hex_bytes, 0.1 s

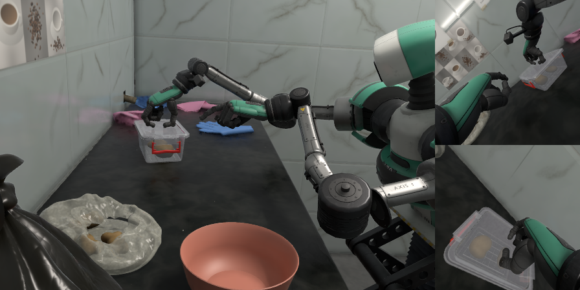R -160 333 1155, -7 100 -1, -95 -7 -30, 12, tips 17 28 106, 18 66 108, 6 44 74, -10 40 66, -22 39 60. L 25 292 999, -58 81 4, 81 58 -11, 0, tips 32 -78 94, 29 -110 121, 5 -41 64, -10 -38 59, -22 -38 54. Camera 412, 2 31 95, 100 -6 0

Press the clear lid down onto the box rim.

7F680481F800800800DF680080080080080080080080080080080080080080080085E80884581C77E843FFF800800800800800800800800800800800800800800800
